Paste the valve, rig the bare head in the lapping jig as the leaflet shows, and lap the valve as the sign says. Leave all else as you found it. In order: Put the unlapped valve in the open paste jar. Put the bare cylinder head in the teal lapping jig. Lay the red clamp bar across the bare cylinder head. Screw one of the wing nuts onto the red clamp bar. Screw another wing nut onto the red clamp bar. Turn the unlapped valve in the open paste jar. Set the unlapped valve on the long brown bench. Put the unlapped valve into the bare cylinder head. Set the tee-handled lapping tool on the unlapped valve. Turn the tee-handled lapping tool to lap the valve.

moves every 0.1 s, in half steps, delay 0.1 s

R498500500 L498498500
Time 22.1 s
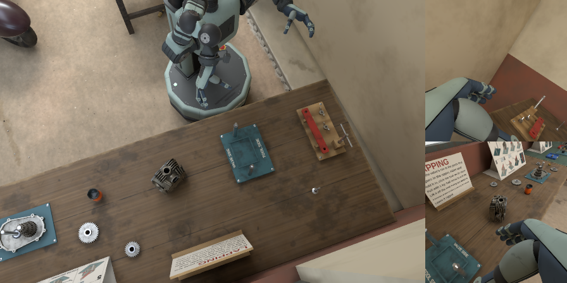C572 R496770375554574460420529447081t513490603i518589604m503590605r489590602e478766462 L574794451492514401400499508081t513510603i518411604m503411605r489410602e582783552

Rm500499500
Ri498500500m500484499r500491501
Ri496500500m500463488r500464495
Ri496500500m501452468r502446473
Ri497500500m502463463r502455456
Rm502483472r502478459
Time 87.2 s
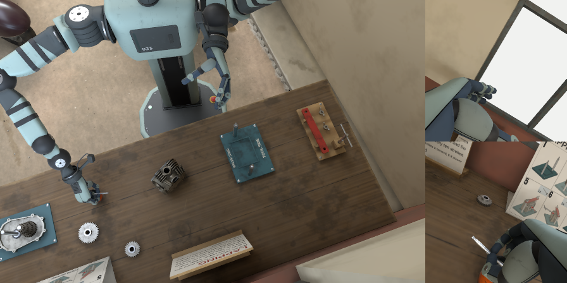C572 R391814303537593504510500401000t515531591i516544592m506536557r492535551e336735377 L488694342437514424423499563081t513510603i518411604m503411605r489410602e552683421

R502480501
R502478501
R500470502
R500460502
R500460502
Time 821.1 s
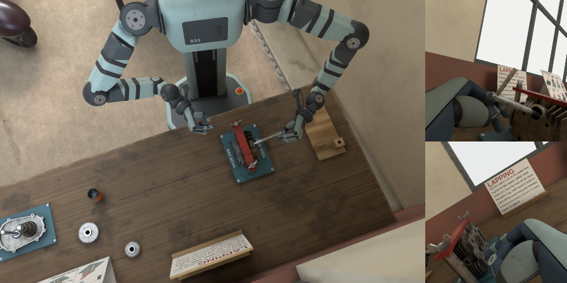C572 R492806362597517483483500401000t517537567i515540604m505537562r492534555e391784387 L549806350409529470483540590000t513447597i518465603m504476594r491463546e608753419

L506490515572476525500
Re500498498 L502490518590470531500e526444590
L502490516593470533500
L503492512595470534500
L502492510599468535500
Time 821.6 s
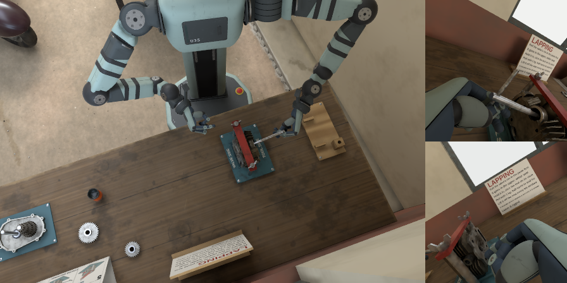C572 R492806363597517483483500401000t517537567i515540604m505537562r492534555e391784387 L548804354409529470462471588000t512448597i518464603m504476594r491463546e613742434

L504490507604466536500
L505486505606464536500
L507486502607464533500
L506488501610464535500
L508488498614462536500
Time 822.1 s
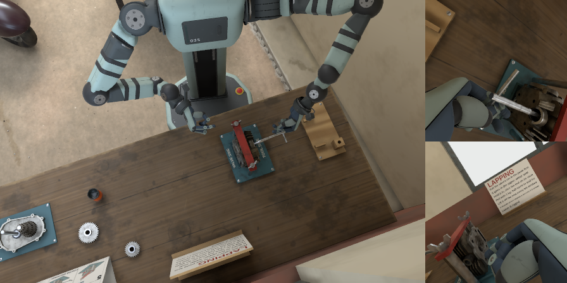C572 R492806362597517483483500401000t517537567i515540604m505537562r492534555e392784387 L547801355409528471466407516000t512448597i518465603m504476594r491463546e608725427

L511490495614462536500
L511492495614462536500
L513494493614462536500
L513496493614462536500
L513496493614462536500
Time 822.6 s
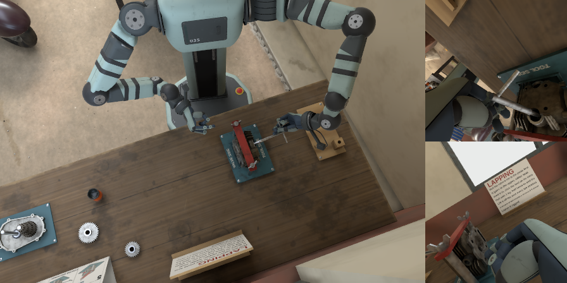C572 R492806362597517483483500401000t517537567i515540604m505537562r492534555e392784387 L546798352409528470509444418000t512448597i518465602m503476594r491463547e599726405

L512496497594468530500
L509498510518492506500
L503500522439518480500
L503504528397530466500
L507510527390534461500
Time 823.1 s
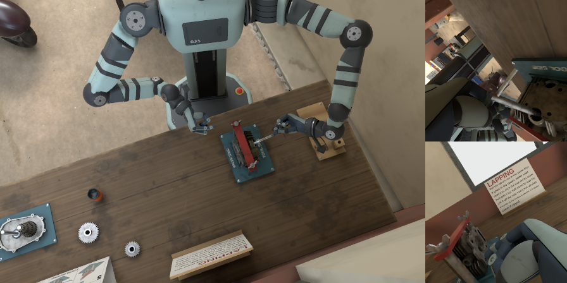C572 R492806362597517483483500401000t517537567i515540604m505537562r492534555e391784387 L546797353409528470513451414000t512448597i518465602m504476594r491463546e599730405

L512516524390534461500e521454567
L515522519390534461500e530482573
L518524514388534462500e535510576
L519524510390532461500e537534573
L520526505391532461500e539562575
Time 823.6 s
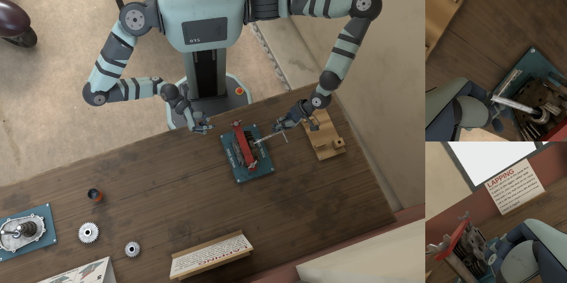C572 R492806363597516484483500401000t517537567i515540604m505537562r492534555e391784387 L546801356408527471472404498000t512448597i518465602m504476594r491463547e605721421

L521524501392530463500e538584577
L521522495395530466500e529594567
L521520493399528465500e516584539
L522516488401526467500
L522512488404526468500
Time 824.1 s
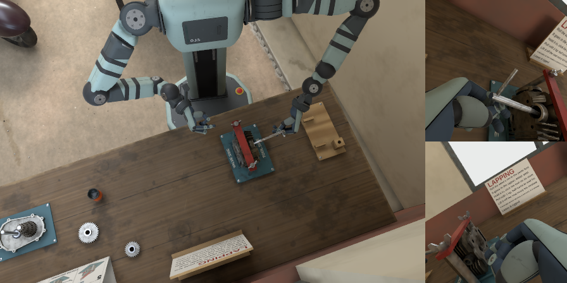C572 R492806363597517483483500401000t517537567i515540604m505537562r492534555e391784387 L548805355409529471461455580000t512448597i518465602m504476594r491463546e613738437

L521506486402526469500
L519498487395530468500
L515492494427520479500
L510490506499496504500
L506488515562476524500
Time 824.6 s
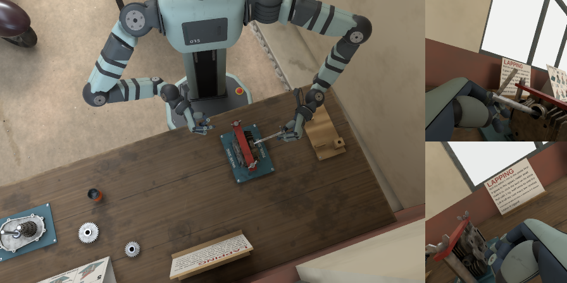C572 R492806362597517483483500401000t517537567i515540604m505537562r492534555e391784387 L549806351409530471479528594000t512448597i518465603m504476594r491463546e609750422

L502488518588470532500
L504490516593470535500e513458577
L503492512597468536500e506462548
L504492509603466534500e494444499
L506490507605466534500e482420459
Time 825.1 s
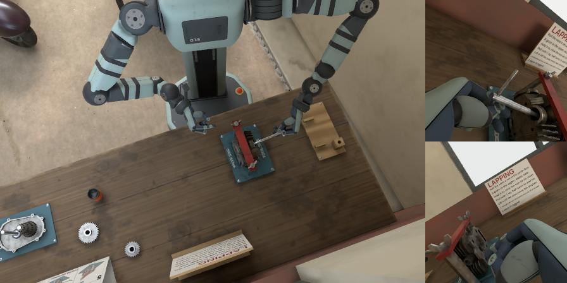C572 R492806363597517483483500401000t517537567i515540604m505537562r492534555e392784387 L548804354409528471460447575000t512448597i518465603m504476594r491463546e613740437

L505488503607464533500e469412433
L507486502610462535500e461424425
L508486500610462537500e461448427
L510490498612462536500e463474427
L511490495614462536500e467500426
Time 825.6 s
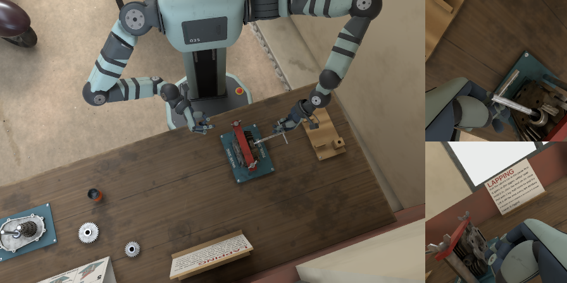C572 R492806363597517483483500401000t517537567i515540604m505537562r492534555e392784387 L546800355409527470479405477000t512448597i518465602m503476594r491463546e604720418

L513492493616462535500e472526427
L513496493614462536500e480552435
L513496493614462536500
L513496493614462536500
L512496497592470529500
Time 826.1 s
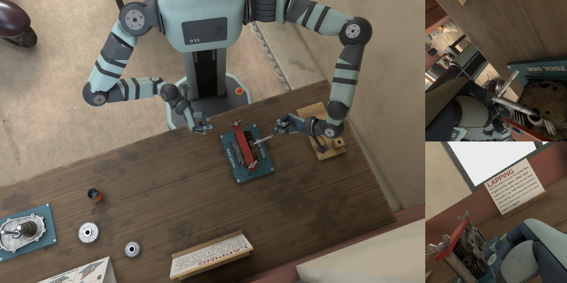C572 R492806362597517483483500401000t517537567i515540604m505537562r492534555e391784387 L546797352409528470517460410000t512448597i518465602m503476594r491463546e599728405

L511500501547484517500
L510500506516494504500
hold
L510500508
L509500512477506491500
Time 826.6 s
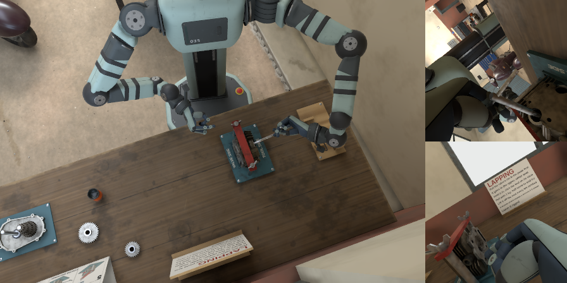C572 R492806362597517483483500401000t517537567i515540604m505537562r492534555e391784387 L546797351409528470529491405000t512448597i518465602m503476594r491463547e599739402

L505500519435518477500
L504502526403528466500
L507508527392534463500
L510514524390534461500
L514518521387534460500e524464570
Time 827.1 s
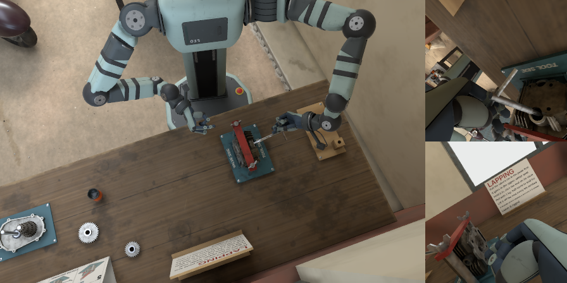C572 R492806362597516483483500401000t517537567i515540604m505537562r492534555e391784387 L545798354409527470502428431000t512448597i518465602m504476594r491463547e600724408

L515522519389534459500e530492573
L518524514390534461500e538518577
L520526507390532461500e539546575
L521526503392532463500e540572577
L520522499394530464500e535588576
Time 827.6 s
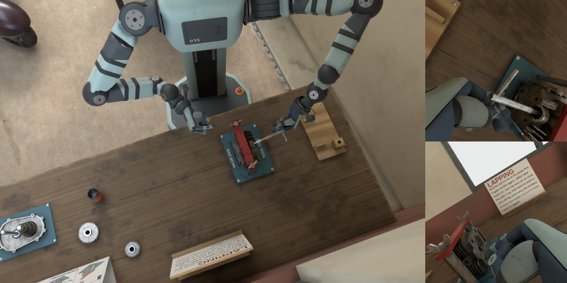C572 R492806363597516483483500401000t517537567i515540604m505537562r492534555e391784387 L546802356408528471465410526000t512448597i518465602m504476594r491463547e608724427

L521520495397528466500e526590562
L522518490399528465500e512572524
L524514488401526467500e502552483
L521510486404526468500
L521504486400528469500
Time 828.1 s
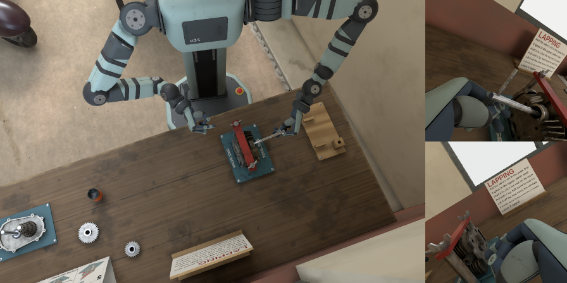C572 R492806363597517483483500401000t517537567i515540604m505537562r492534555e391784387 L548806353409529471464479591000t512448597i518465603m504476594r491463546e613741435

L518496489398530470500
L512492499453510487500
L509490510530486513500
L504488517579472530500
L502490518591468533500
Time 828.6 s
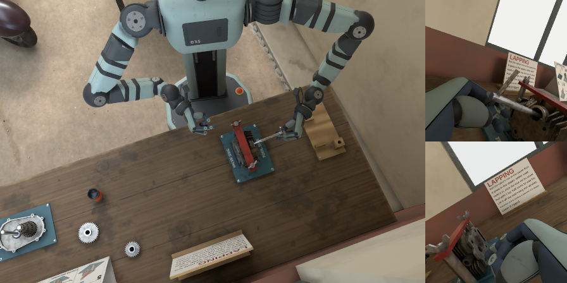C572 R492806362597517483483500401000t517537567i515540604m505537562r492534555e391785387 L549805352409530470472509595000t512448597i518465603m504476594r491463547e611748425

L503490514593468535500e511464569
L504492509599468535500
L504490507604466536500
L505488505606466536500
L507486502608464535500
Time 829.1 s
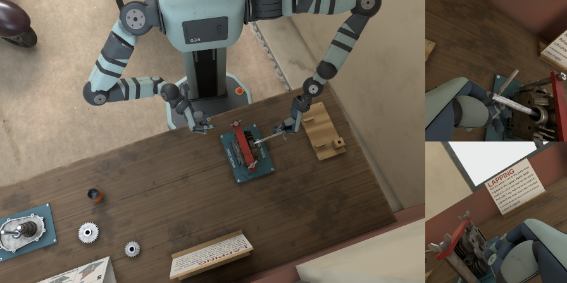C572 R492806363597517484483500401000t517537567i515540604m505537562r492534555e392784387 L547803355409528471460427555000t512448597i518465603m504476594r491463546e612735435

L507488502610464535500
L508488500611462534500
L510490498614462536500
L511492495614462536500
L513494493614462536500
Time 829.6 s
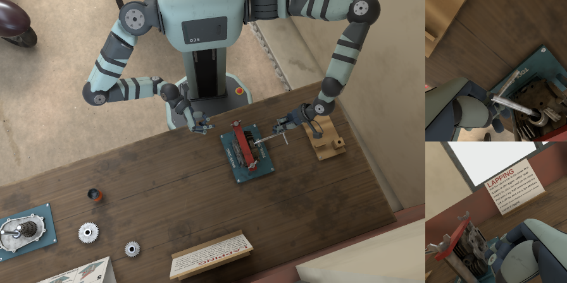C572 R492806363597517483483500401000t517537567i515540604m505537562r492534555e392784387 L546799354409528470486410459000t512448597i518465602m503476594r491463546e603720416

L515496492616462535500
L513496493614462536500
L513496495605466534500
L510498506536488512500
L505498519453512483500
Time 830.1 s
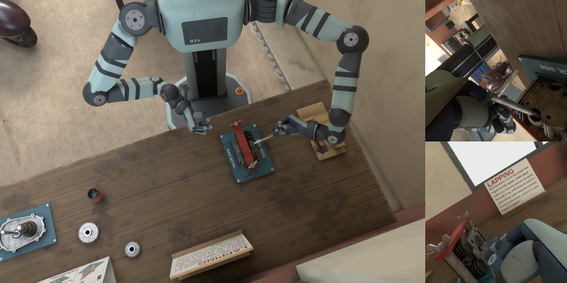C572 R492807362597517483483500401000t517537567i515540604m505537562r492534555e392784387 L546797351409528470524478405000t512448597i518465602m503476594r491463546e598735402

L503502528401528467500
L507510529390534463500e514428558
L512516524388534462500e521452567
L515520519390534461500e528476571
L516524515390534461500
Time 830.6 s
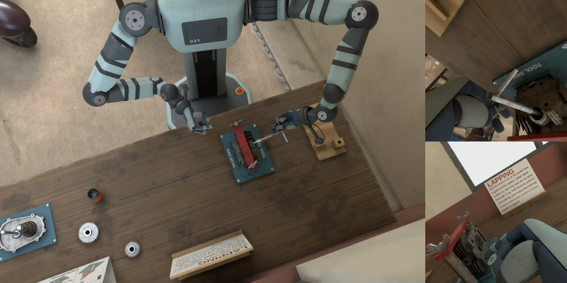C572 R492806362597516483483500401000t517537567i515540604m505537562r492534555e391784387 L545799356409527470485408463000t512448597i518465602m504476594r491463547e603720417

L519526512390534461500
L520524505390532463500
L521524501392530463500
L520522497394528464500
L521520493397528466500
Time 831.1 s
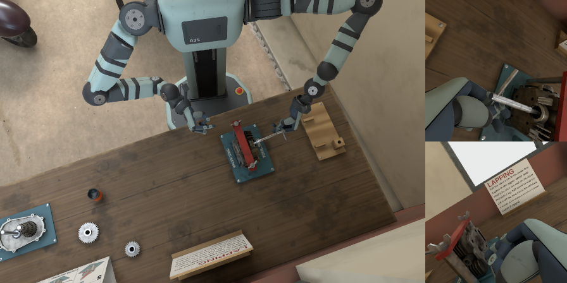C572 R492806363597517484483500401000t517537567i515540604m505537562r492534555e392784387 L547803356408528471461424551000t512448597i518465602m504476594r491463546e611729432

L522516490401528467500
L523512486404526468500
L521508486402526469500
L519500487395528468500
L517494492402528471500
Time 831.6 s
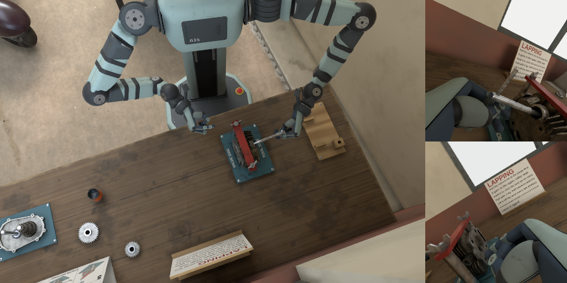C572 R492806362597517483483500401000t517537567i515540604m505537562r492534555e392784387 L549806352409530471471504596000t513448597i518465603m504476594r491463546e612744429

L512494499438516484500
L511494503
L510494506494500501500
hold
L512496505510496506500
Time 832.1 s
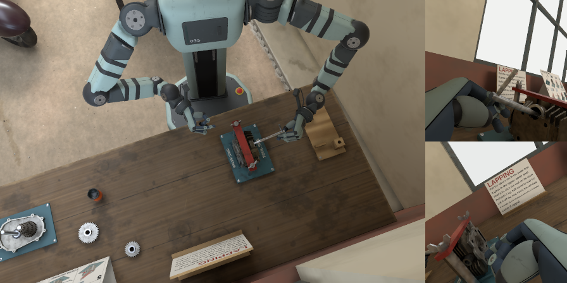C572 R492806362597517483483500401000t517537567i515540604m505537562r492534555e392784387 L549805351409530470483540590000t513448597i518464603m504476594r491463546e608753419

L508494508545484516500
L505490513577474528500
Re499498496 L502490518591470533500e524448591
L502492516593470533500
L503492512595470534500
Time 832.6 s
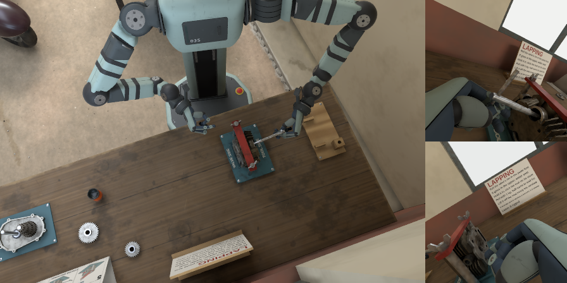C572 R492806363597517484483500401000t517537567i515540604m505537562r492534555e392784387 L548805353409529470465485593000t512448597i518465603m504476594r491463546e612744431

L502490510601468535500
L504488507605466534500
L505488505607464533500
L507488502610462535500
L508486500611462534500
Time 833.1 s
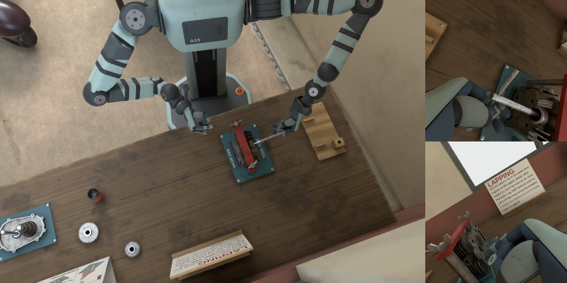C572 R492806362597517483483500401000t517537567i515540604m505537562r492534555e392784387 L547802355408528471463412531000t512448597i518465603m504476594r491463546e610728430

L510488498614462536500
L511490495614462536500
L511492495614462536500
L513494493614462536500
L515496492614462536500
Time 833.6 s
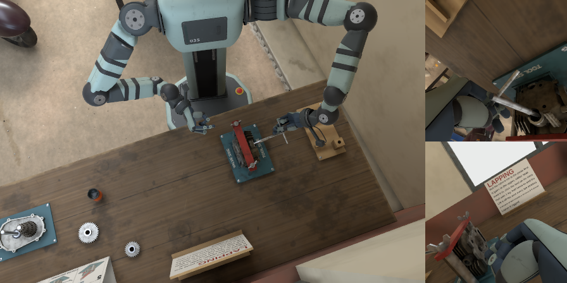C572 R492806362597517483483500401000t517537567i515540604m505537562r492534555e392784387 L546798353409528470498424435000t512448597i518465602m503476594r491463547e600721411

L513496493614462536500
L512496499580472525500
L507498513500498500500
L504500524428520477500
L505506530394532464500
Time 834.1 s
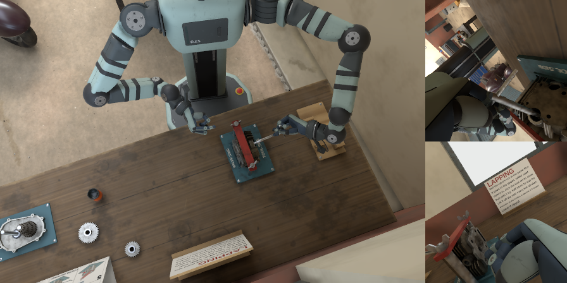C572 R492806362597517483483500401000t517537567i515540604m505537562r492534555e392784387 L546797352409528470519464409000t512448597i518465603m504476594r491463546e599734403

L509512527390534461500
L512518522390534461500e523460568
L515522517390534461500e530488573
L518524514390534461500e538514577
L519526510390532461500
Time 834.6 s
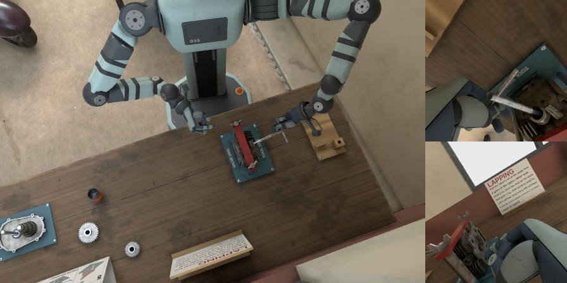C572 R492806362597516484483500401000t517537567i515540604m505537562r492534555e392784387 L546800356409527470477404481000t512448597i518465602m504476594r491463547e604720418

L519526503392532463500
L520524499394530464500
L519522495397530466500
L520518491397528466500
L522516488401526467500
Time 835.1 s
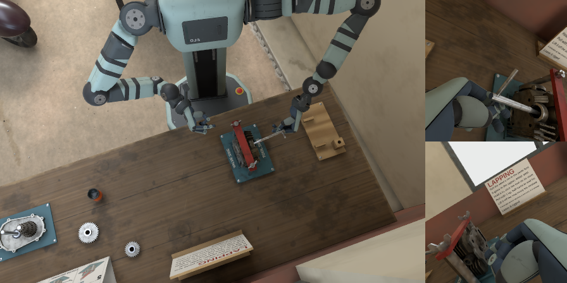C572 R492806363597517483483500401000t517537567i515540604m505537562r492534555e392784387 L548805355408528472461450578000t512448597i518465602m504476594r491463546e613739436

L521512486404524468500
L519504487400528469500
L517496487395530468500
L512492497440516482500
L508490508516492508500
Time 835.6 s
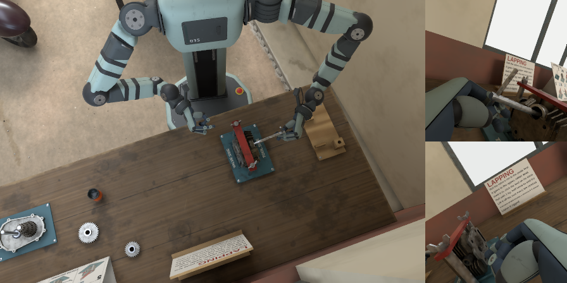C572 R492806362597517483483500401000t517537567i515540604m505537562r492534555e392784387 L549806351409530471479528594000t512448597i518465603m504476594r491463546e610749423

L504488516571474528500
L502490518589468534500
L502492516593468535500e512460573
L502492510599468535500e504462542
L504490507604468536500e492442494
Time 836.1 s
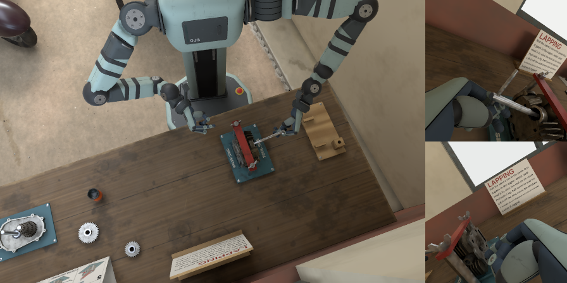C572 R492806363597517483483500401000t517537567i515540604m505537562r492534555e392784387 L548804354409529471460452578000t512448597i518465603m504476594r491463546e613739437

L503488505606466536500e480416453
L505486505607464533500e470412435
L507486502609464533500
L508488500611462534500
L510490498612462536500
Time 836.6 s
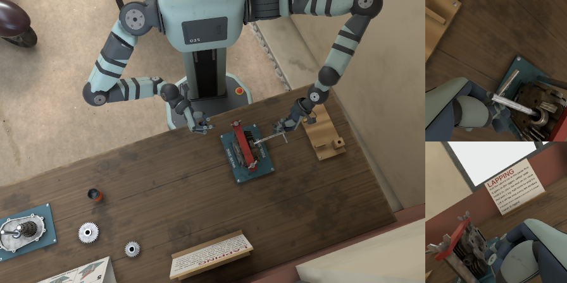C572 R492806362597517483483500401000t517537567i515540604m505537562r492534555e392784387 L546801355409528471470405503000t512448597i518465603m503476594r491463546e607723425

L511490495614462536500
L513494493614462536500
L513496493614462536500
L513496493614462536500
L513496493612462536500
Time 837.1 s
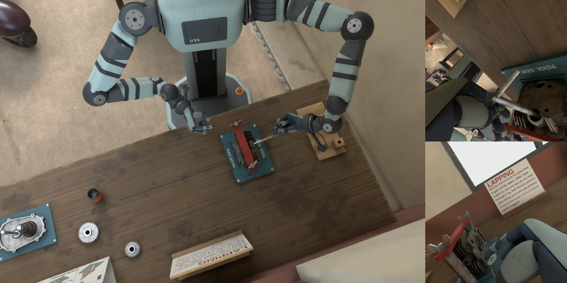C572 R492806362597517483483500401000t517537567i515540604m505537562r492534555e392784387 L546798353409528470510445417000t512448597i518465602m503476594r491463547e599725407

L511496503551482516500
L506498517466508488500
L503502528408526469500
L505508530392532463500
L510516524390534461500
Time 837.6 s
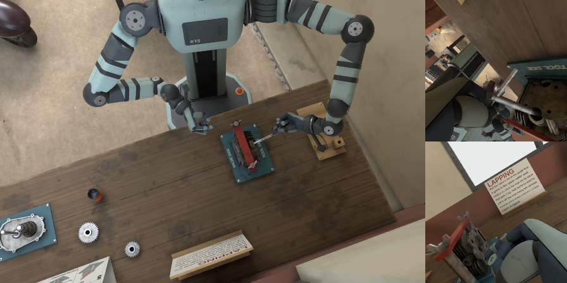C572 R492806362597516483483500401000t517537567i515540604m505537562r492534555e392784387 L545798354409528469504432427000t512448597i518465602m504476594r491463546e600724409

L513520519390534461500e525470568
L516522517390534461500e533498574
L517524512390534461500e537524575
L518526508390532461500e540550577
L519524502392530463500e540576577
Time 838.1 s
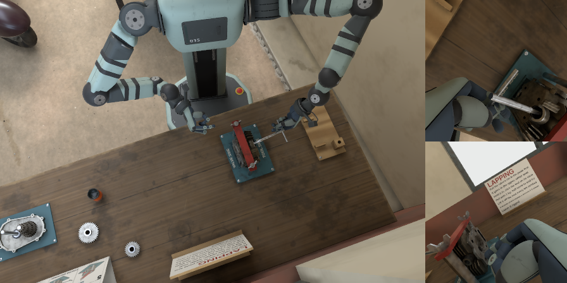C572 R492806363597516484483500401000t517537567i515540604m505537562r492534555e392784387 L546801356408527471469406510000t512448597i518465602m504476594r491463547e606722424

L520522497394530464500e532594570
L521520493397530466500e521590552
L520518491399528467500
L522514488403526466500
L521510486404524468500
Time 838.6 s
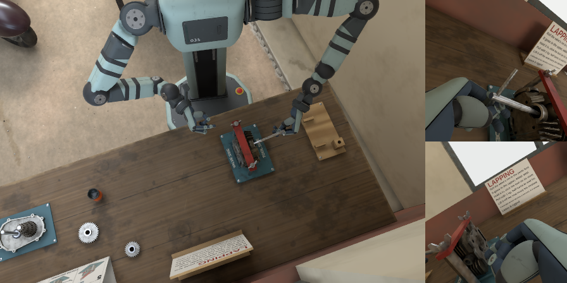C572 R492806363597517483483500401000t517537567i515540604m505537562r492534555e392784387 L548805354409529472464473589000t512448597i518465602m504476594r491463546e613742434

L519502485397528468500
L514496488398530470500
L505496495429520480500
L496498499
L489500499
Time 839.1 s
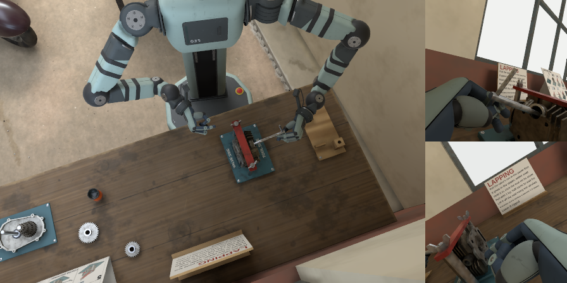C572 R493806362597517484483500401000t517537567i515540604m505537562r492534555e392784387 L549806350410530470483540590000t513447597i518465603m504476594r491463546e608753419

L483502498
hold
hold
hold
hold
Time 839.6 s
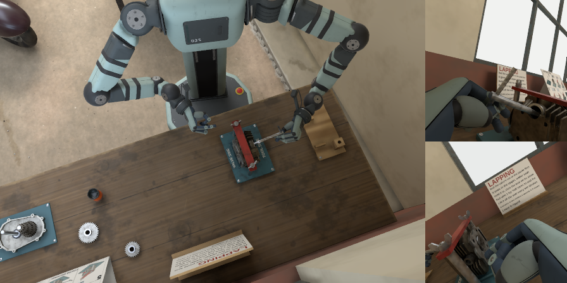C572 R493806363597517483483500401000t517537567i515540604m505537562r492534555e392784387 L548806350410530469482540590000t513447597i518465603m504476594r491464546e607754418

L501496504
L510494508
L515492509
L515492509505498505500
L509492510537488516500
L505490513572476525500
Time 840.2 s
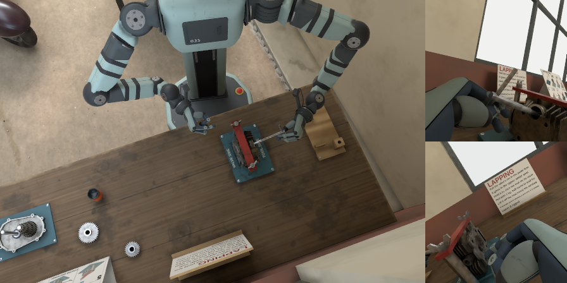C572 R492806362597517483483500401000t517537567i515540604m505537562r492534555e391784387 L549806351409530470482539591000t513448597i518465603m504476594r491463546e608752420

L502490518590470531500
Re501498498 L502490516593470535500e517458586
L501492512595470534500
L502492510599468535500
L504490507603466534500
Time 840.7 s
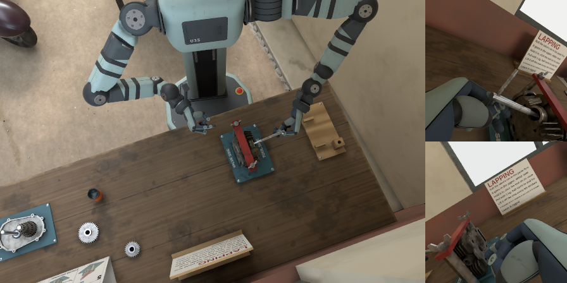C572 R492806363597517483483500401000t517537567i515540604m505537562r492534555e392784387 L548804354409529471461462584000t513448597i518465603m504476594r491463546e613741437

L505488505607464533500
L507486502607464533500
L508486500610462535500
L508488500612462536500
L510490498614462536500
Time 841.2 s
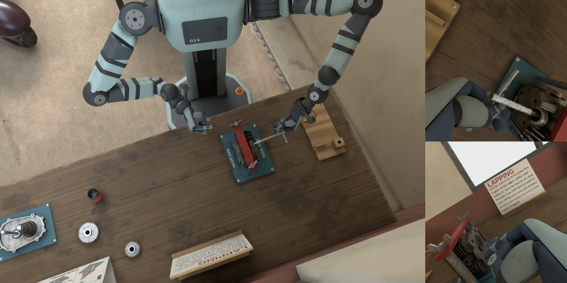C572 R492806362597516483483500401000t517537567i515540604m505537562r492534555e392784386 L546801355409528471469405505000t512448597i518465603m504476594r491463546e606722423

L513492495614462536500
L513494493614462536500
L515496492614462538500
L513496493614462538500
L512496497594468530500
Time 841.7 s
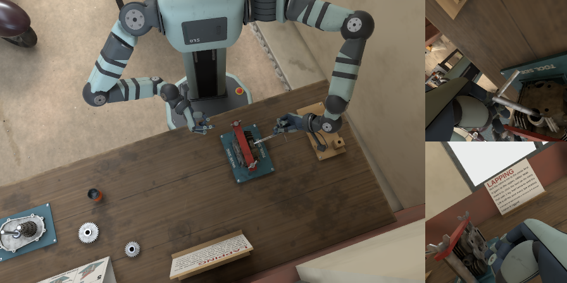C572 R492806362597517483483500401000t517537567i515540604m505537562r492534555e392784387 L546798353409528470509443418000t512448597i518465602m503476594r491463547e599726405

L509498510517492504500
L505500521439518480500
L505504528399530465500
L507510527390532461500
L512516524390534461500e523456568
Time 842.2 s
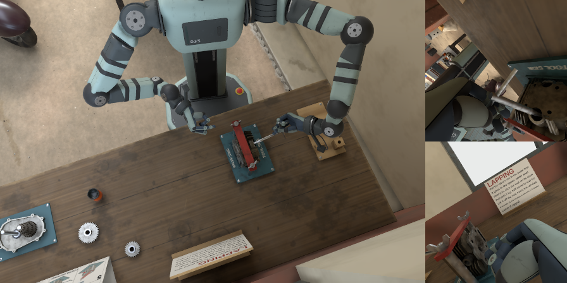C572 R492806362597516483483500401000t517537567i515540604m505537562r492534555e392784387 L545798354409528469505434425000t512448597i518465602m504476594r491463546e601722410

L515522519390534461500
L518524514390534461500
L519524510390534461500
L520526505392532463500
L521524501392530465500
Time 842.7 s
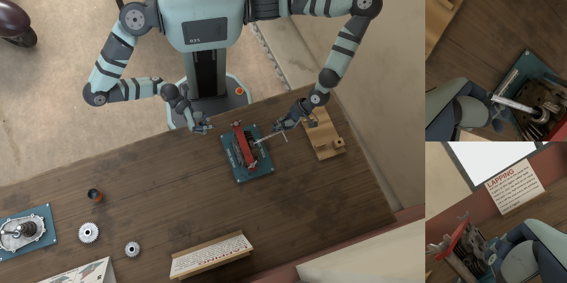C572 R492806363597516483483500401000t517537567i515540604m505537562r492534555e392784387 L546801356408527471469405508000t512448597i518465602m504476594r491463547e607722425

L519522495394528464500
L521520493397528466500
L522516488401528467500
L521512486404526468500
L521506486402526469500
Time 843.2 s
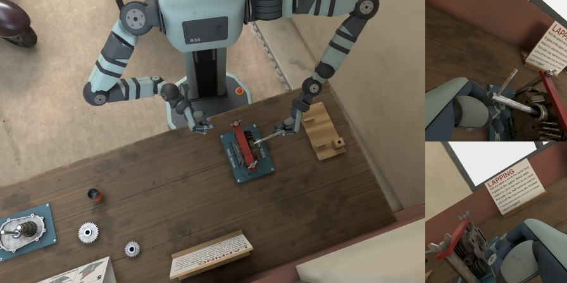C572 R492806363597517483483500401000t517537567i515540604m505537562r492534555e392784387 L548805354408529472462463585000t512448597i518465602m504476594r491463546e613741435

L517498487395528468500
L513494495427520479500
L508490506501498504500
L505488513563476523500
L502488518588468532500
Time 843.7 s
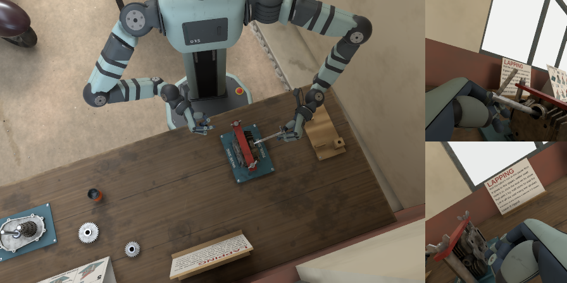C572 R492806362597517483483500401000t517537567i515540604m505537562r492534555e392784387 L549805351409530471474515595000t512448597i518465603m504476594r491463546e611746427

L502490516591468533500e513462577
Re497500503 L503492512595470536500e506466548
L504492509602468537500e494446499
L504490507606466536500e482420459
L505486505607464533500e470410435
